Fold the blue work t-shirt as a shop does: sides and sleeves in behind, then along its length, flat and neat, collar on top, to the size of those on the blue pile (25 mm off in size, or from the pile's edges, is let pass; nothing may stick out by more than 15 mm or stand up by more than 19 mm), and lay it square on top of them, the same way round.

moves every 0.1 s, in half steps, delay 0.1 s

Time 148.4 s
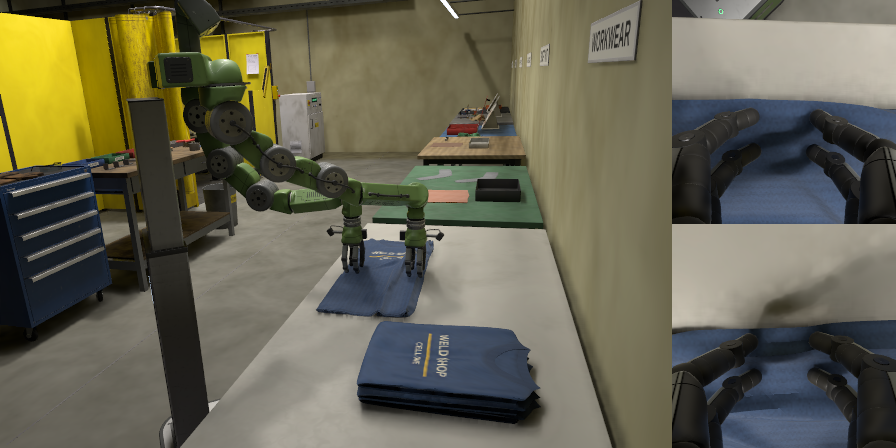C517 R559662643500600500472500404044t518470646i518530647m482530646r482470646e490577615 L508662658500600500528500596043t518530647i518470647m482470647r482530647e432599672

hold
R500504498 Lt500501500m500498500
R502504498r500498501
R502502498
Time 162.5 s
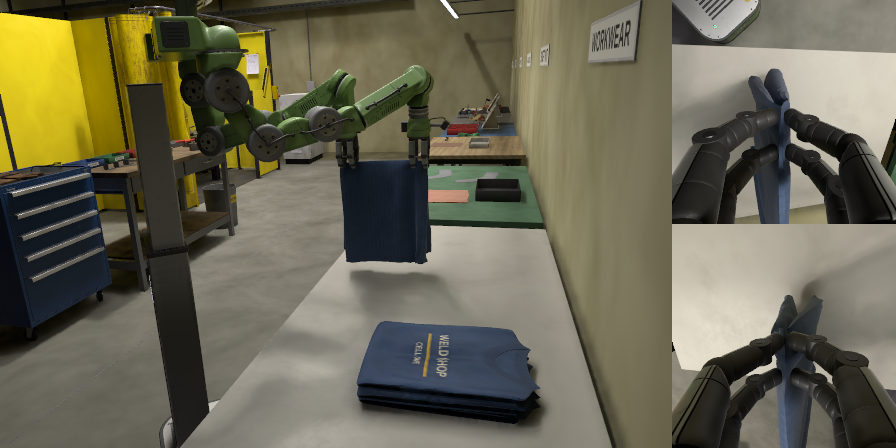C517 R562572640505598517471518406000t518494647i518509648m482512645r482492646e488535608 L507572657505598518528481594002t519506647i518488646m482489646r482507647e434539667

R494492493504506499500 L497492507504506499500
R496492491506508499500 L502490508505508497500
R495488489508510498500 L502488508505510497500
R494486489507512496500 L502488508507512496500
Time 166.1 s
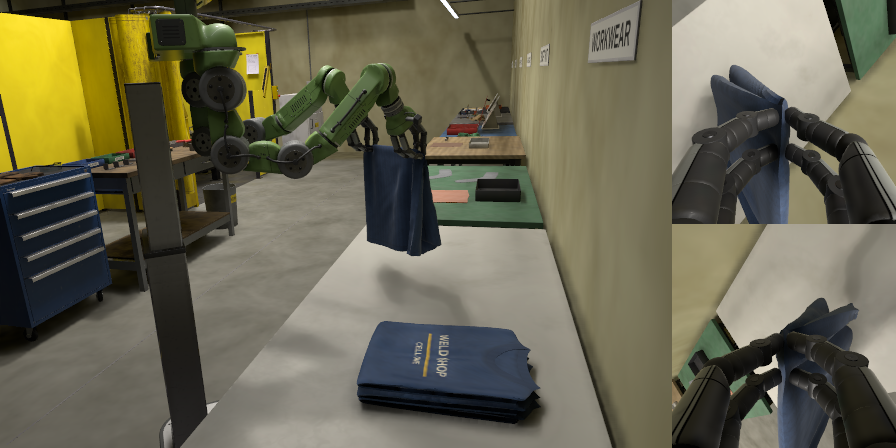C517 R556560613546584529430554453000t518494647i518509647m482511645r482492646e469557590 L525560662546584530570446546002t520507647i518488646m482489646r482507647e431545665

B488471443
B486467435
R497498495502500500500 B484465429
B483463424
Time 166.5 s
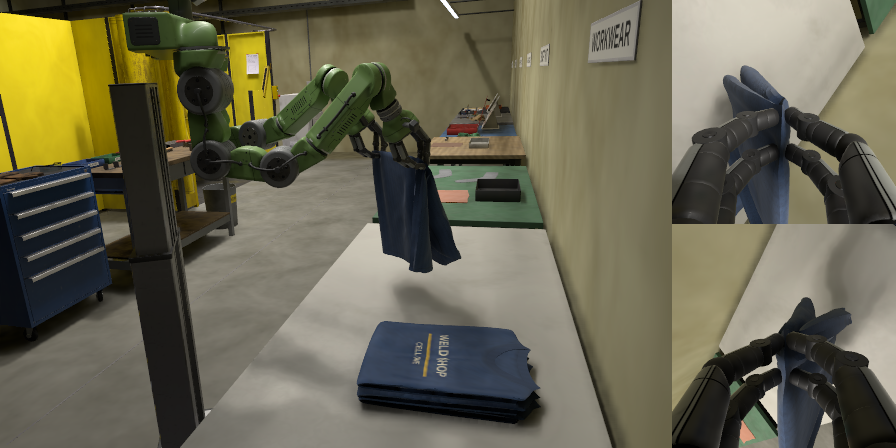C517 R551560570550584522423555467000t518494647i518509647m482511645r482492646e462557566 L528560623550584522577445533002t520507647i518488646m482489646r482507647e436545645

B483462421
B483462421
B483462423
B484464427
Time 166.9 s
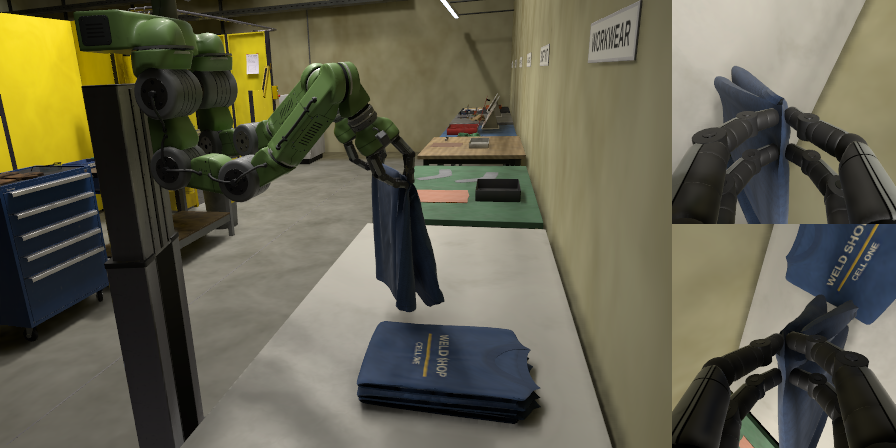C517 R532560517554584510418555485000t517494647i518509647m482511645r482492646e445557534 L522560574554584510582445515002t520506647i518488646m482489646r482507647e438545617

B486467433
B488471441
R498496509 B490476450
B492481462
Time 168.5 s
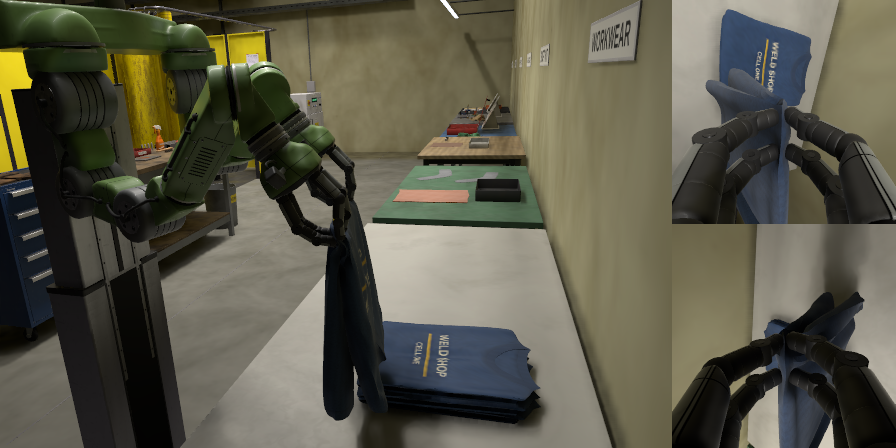C517 R498561431555584497417555507000t517494647i518509647m482511645r482492646e414557470 L503560489555584496583445493002t520506647i518488646m482489646r482507647e431545552

hold
hold
hold
hold
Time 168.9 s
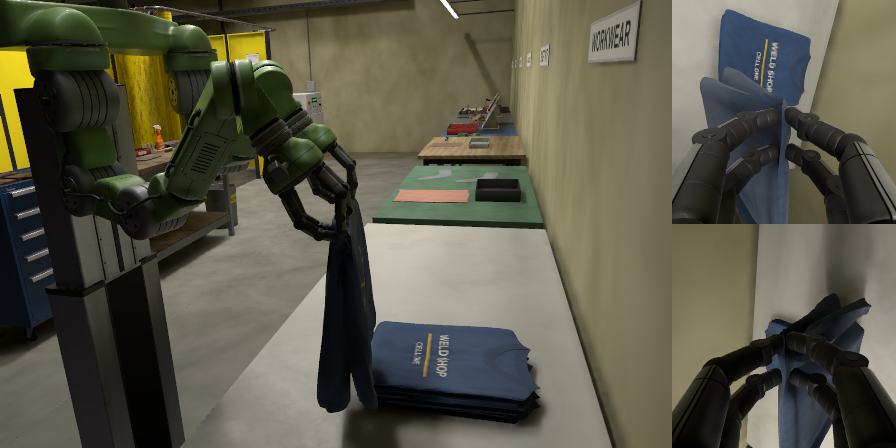C517 R498559434555584496417555506000t517494647i518509647m482511645r482492646e415557468 L503559492555584495583445494002t520506647i518488646m482489646r482507647e431545550

hold
hold
hold
hold
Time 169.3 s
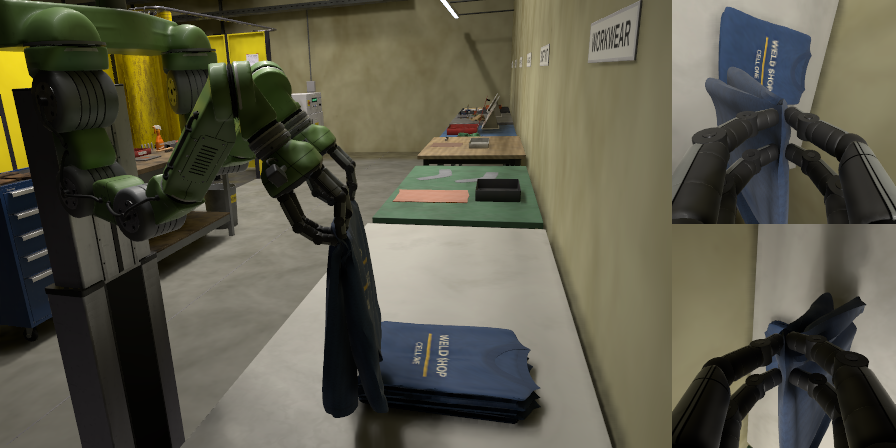C517 R498560431555584496417555507000t517494647i518509647m482511645r482492646e415557467 L503560489555584496583445493002t520506647i518488646m482489646r482507647e431545549

hold
hold
hold
hold
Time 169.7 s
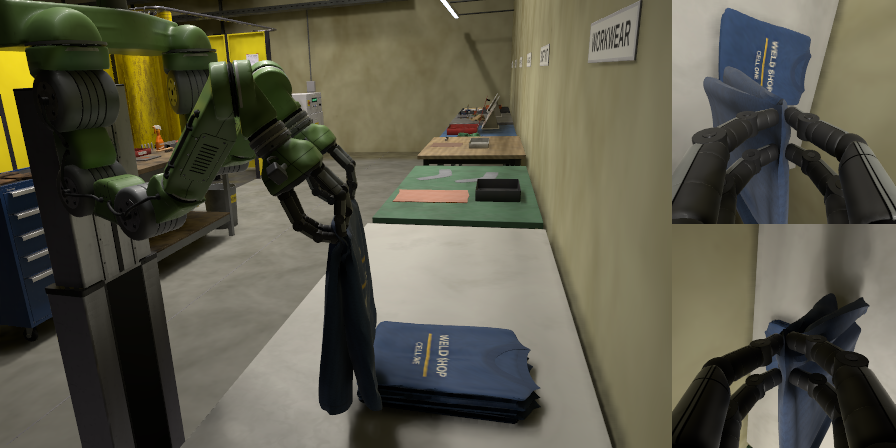C517 R498560432555584496417555506000t517494647i518509647m482511645r482492646e414557467 L503559490555584496583445494002t520506647i518488646m482489646r482507647e431545549

hold
hold
hold
hold
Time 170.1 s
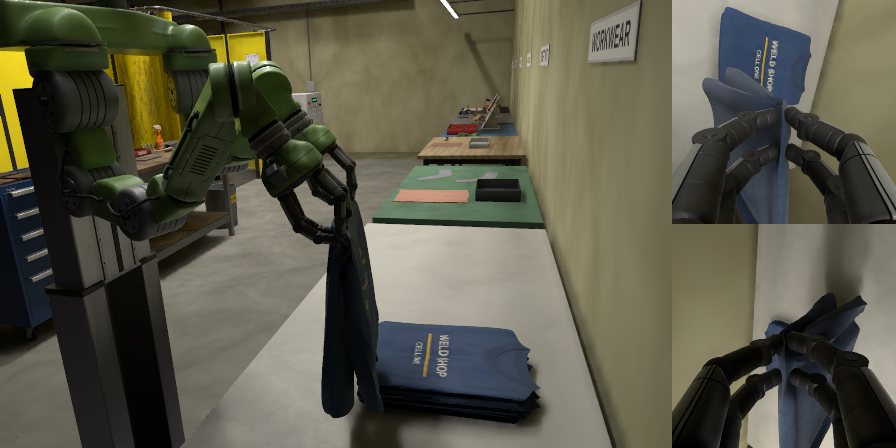C517 R498560431555584496417555507000t517494647i518509647m482511645r482492646e415557467 L503560489555584496583445494002t520506647i518488646m482489646r482507647e431545549

hold
hold
hold
hold
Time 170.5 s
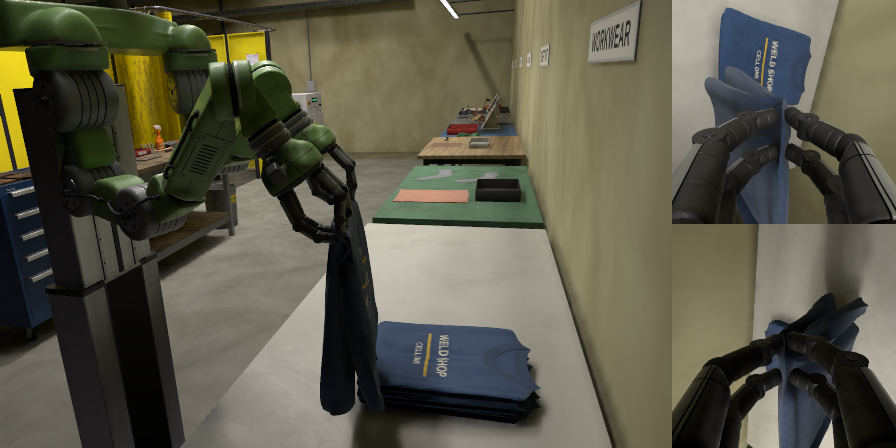C517 R498560432555584496417555506000t517494647i518509647m482511645r482492646e414557467 L503560490555584496583445494002t520506647i518488646m482489646r482507647e431545549

hold
hold
hold
hold
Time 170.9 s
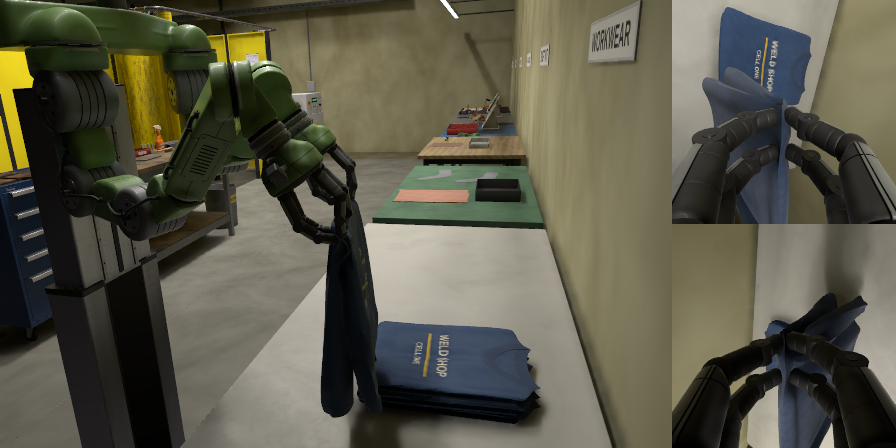C517 R498560432555584496417555506000t517494647i518509647m482511645r482492646e415557467 L503560489555584496583445494002t520506647i518488646m482489646r482507647e431545549

hold
hold
hold
hold
hold
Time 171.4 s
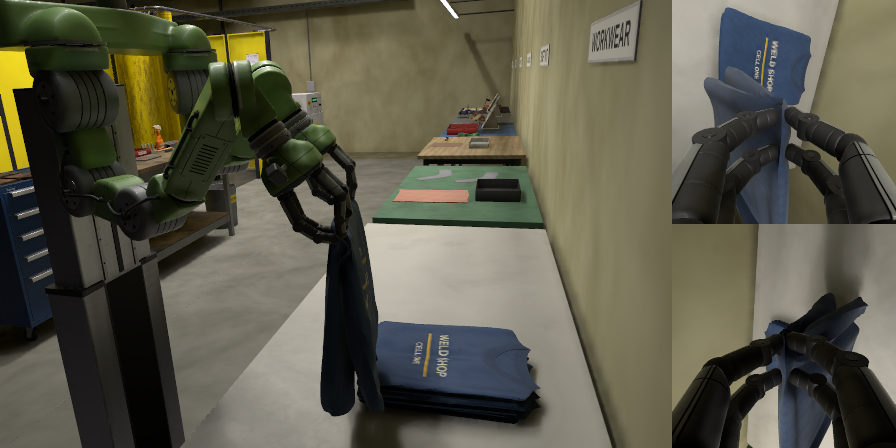C517 R498560432555584496417555506000t517494647i518509647m482511645r482492646e415557467 L503560490555584496583445494002t520506647i518488646m482489646r482507647e431545549

hold
hold
hold
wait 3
R499494504 L498496502
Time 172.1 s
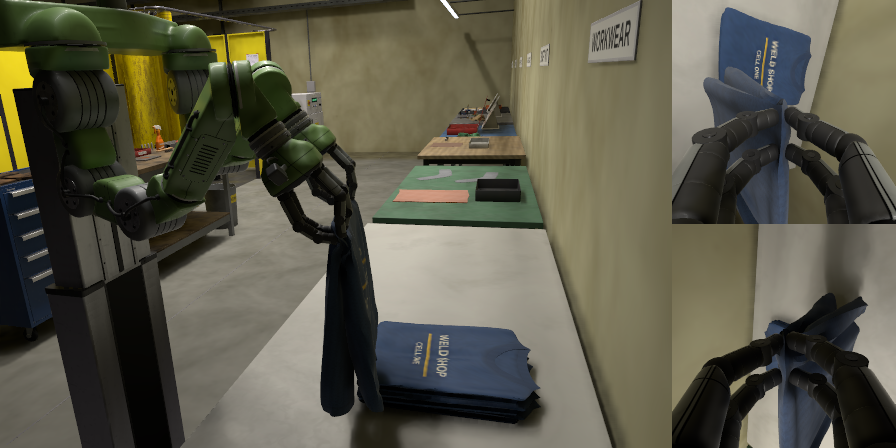C517 R498560432555584496417555506000t517494647i518509647m482511645r482492646e415557467 L503560490555584496583445494002t520506647i518488646m482489646r482507647e431545549

R501492506500502500500 L501494504
R502494508 L503496505500502498500
R504498507 L506498509
R506498509500502498500 L508498510
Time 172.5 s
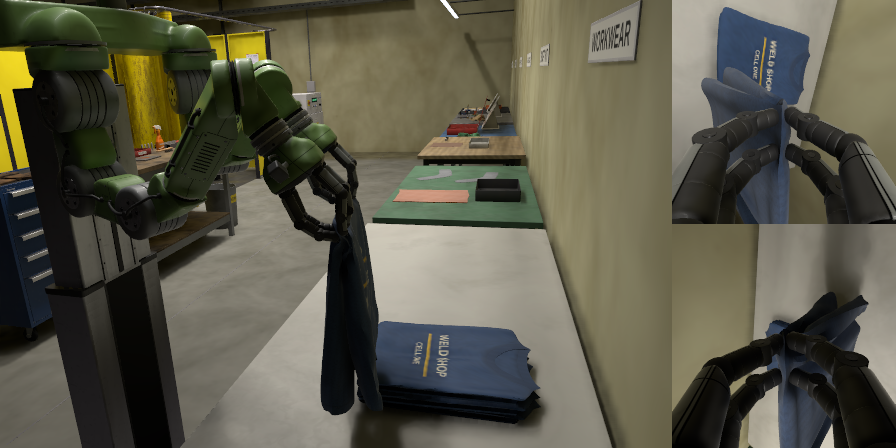C517 R499559432555584496417555507000t517494647i518509647m482511645r482492646e415556467 L504559490555583495583445493002t520506647i518488646m482489646r482507647e432544549

R510498510 L513498512500502498500
R513498513 L515498511
R516496515500502498500 L517498513500502498500
R516496515499502496500 L520496516499502496500
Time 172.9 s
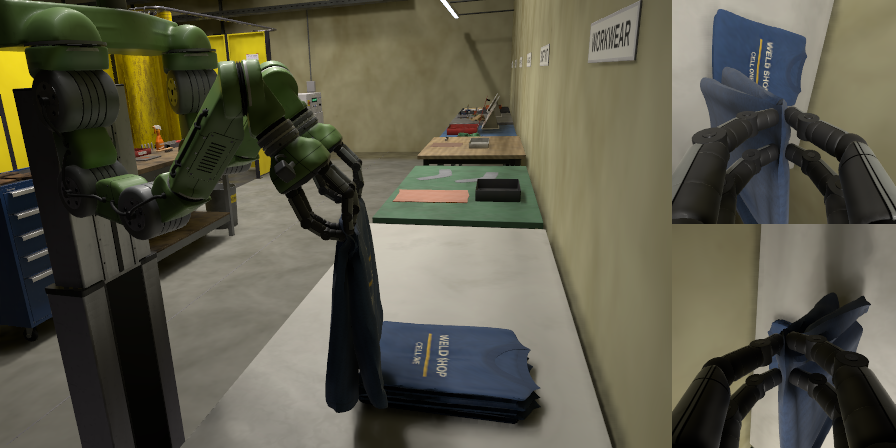C517 R502559434555583495417555508000t517494647i518509647m482511645r482492646e416557468 L507559491556583495583444493002t520506647i518488646m482489646r482507647e433545550

R518498517499502496500 L522498518
R520498518499502496500 L524500517499502496500
R523496520499502496500 L529498518
R525498519501502496500 L529498520499502496500
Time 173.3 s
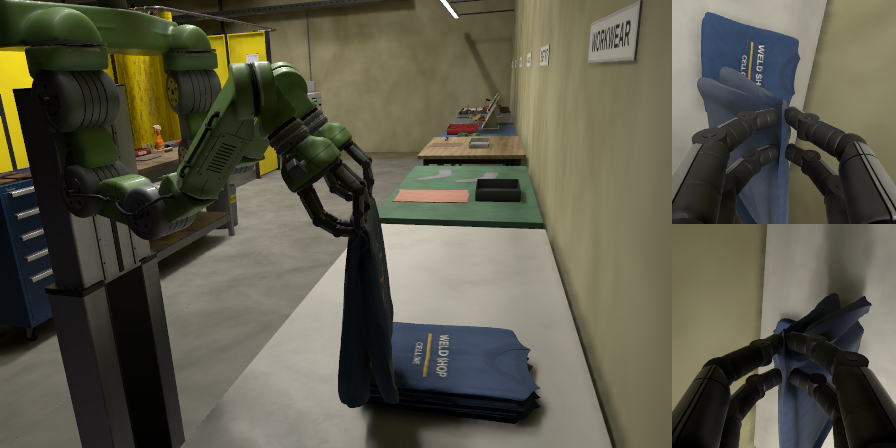C517 R506559437557582494419558508000t517494647i518509647m482511645r482492646e418557469 L512559494558582494581442492002t520506647i518488646m482489646r482507647e434546551

R529498520501502494500 L533498521499504494500
R529498522499502494500 L533500521
R531498522499504494500 L535498521501502494500
R533498521499504494500 L537496520501502494500
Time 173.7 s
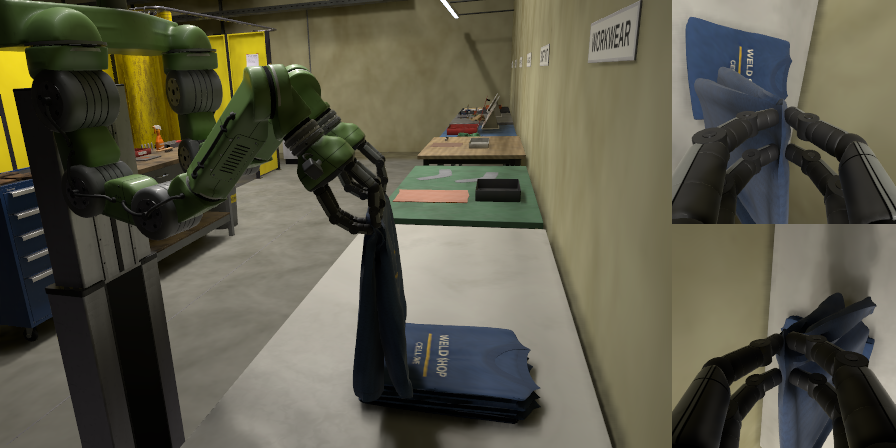C517 R513559441560580493421560509000t517494647i518509647m482511645r482492646e421558471 L520559498559580492580440491002t520506647i518488646m482489646r482507647e437547552

R533498521499502494500 L540500522499504494500
R535498521499502494500 L542498522499504494500
R538498522501504494500 L544498521498504492500
R540498522500504492500 L546498521498502492500
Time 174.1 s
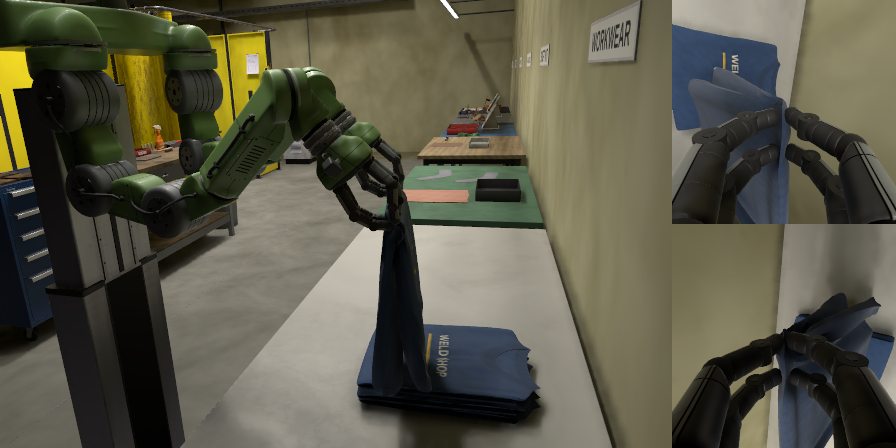C517 R521559445562578491423563511000t517494647i518509647m482511645r482492646e424558473 L529559502563577491577437489002t520506647i518488646m482489646r482507647e440548554

R539498520498502492500 L545500519498502492500
R539498520498502492500 L547498518498504492500
R541498520500504492500 L547500518500504492500
R543498517500504492500 L549498518500504492500
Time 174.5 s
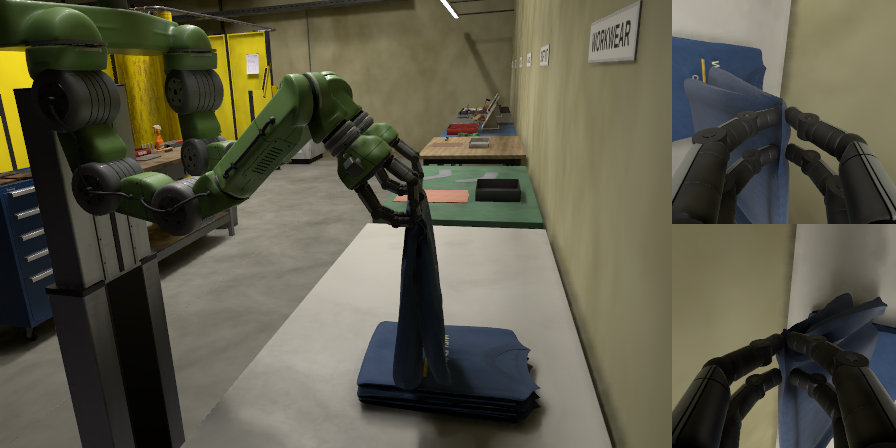C517 R530559448566574489427567512000t517494647i518509647m482511645r482492646e428558475 L540559505566574489573433488002t520507647i518488645m482489646r482507647e444549555

R543498517498504490500 L549498516498502492500
R542500515498502490500 L549498516498502490500
R542498515498502492500 L548498514498504490500
R544496513498502492500 L548500512498504492500
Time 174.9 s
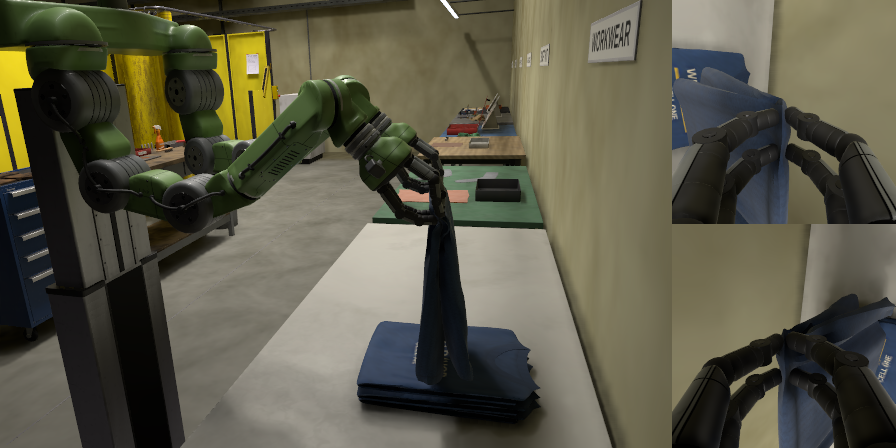C517 R540559451570570487431571512000t517494647i518509647m482511645r482492646e432557476 L551559508570570487569429487002t520507647i518489645m482489646r482507647e449549556

R543498511498504490500 L547498510498504490500
R543500511500504490500 L547498510498502490500
R543500509500502490500 L547498508498502490500
R543498507498502490500 L547500508498502490500
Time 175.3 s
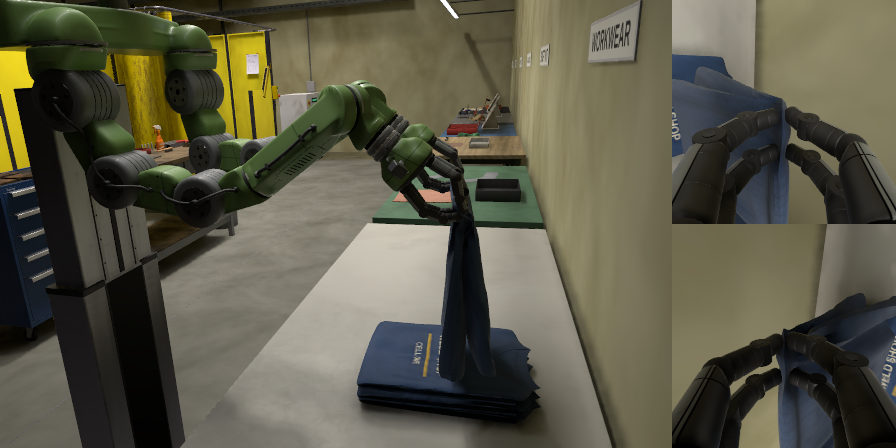C517 R550560453573566485435575513000t517494647i518509647m482511645r482492646e437555478 L562559510574566485565425487002t520507647i518489645m482489646r482507647e454549556

R543500507498502490500 L546500506498502490500
R541500507498502490500 L546500506498502490500
R541500507498502490500 L546500506498504490500
R540498506498502490500 L544500505498504490500
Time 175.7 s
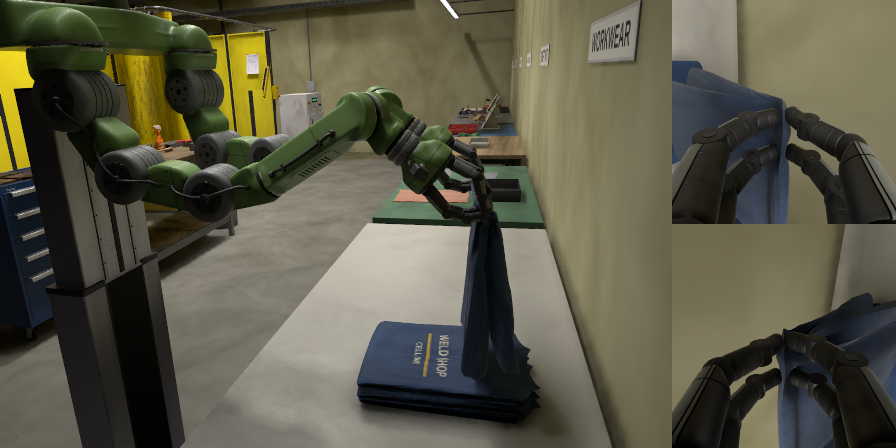C517 R560560455577561483440579513000t517494647i518509647m482511645r482492646e441553479 L573560511577561483560421487002t520507647i518489645m482489646r482507647e459548557

R540500504498502490500 L542500505498502490500
R538500504498502490500 L542502503498502492500
R536500504498502492500 L539500502498502492500
R535500502498502492500 L537500502498502490500
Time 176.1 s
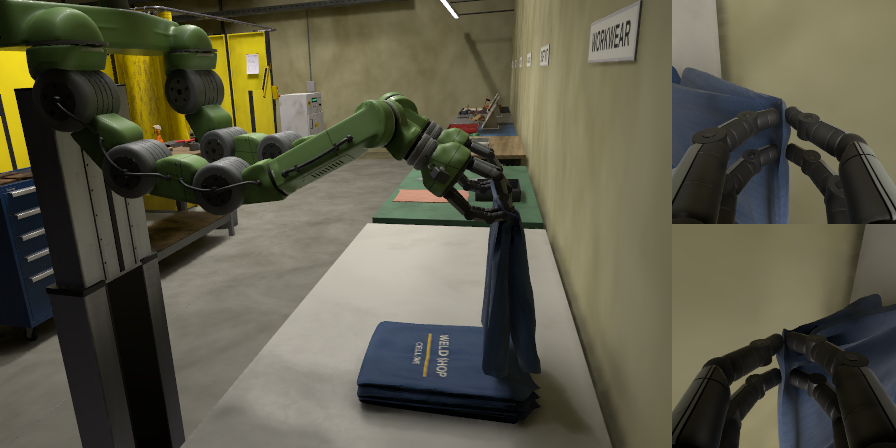C517 R569560455580556481445583512000t517494647i518509647m482511645r482491646e446550480 L583561511580557481555418487002t520507647i518489645m482490646r482507647e464546557

R533502501500502490500 L535500502498502490500
R531502499498502490500 L535500501498502492500
R529500500498502492500 L533500499498502492500i500532481
R527498500498502492500 L529500500498500492500
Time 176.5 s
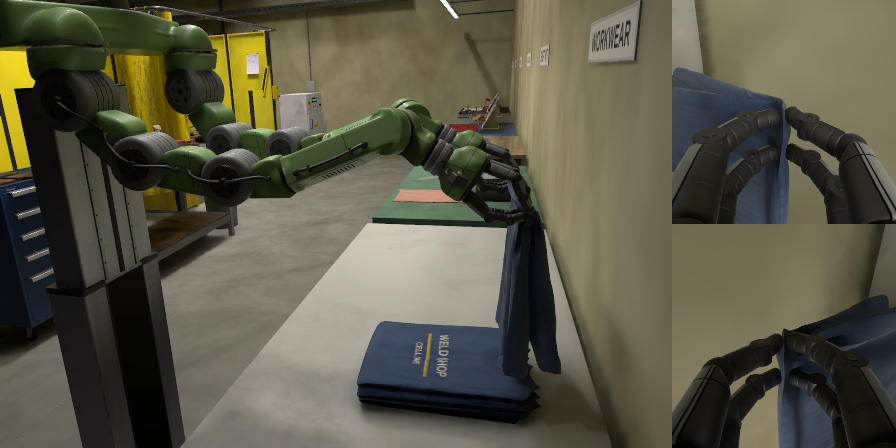C517 R578561455583552479450586512000t517494647i518509647m482511645r482491646e450546480 L591561511583552479550415488002t520507647i518489645m482490646r482508647e469544556

R525500501 L527500500498500492500
R522500499499500494500 L525500501498502492500
R520498500499500494500 L522500499499502494500
R516500499499500494500 L518498500
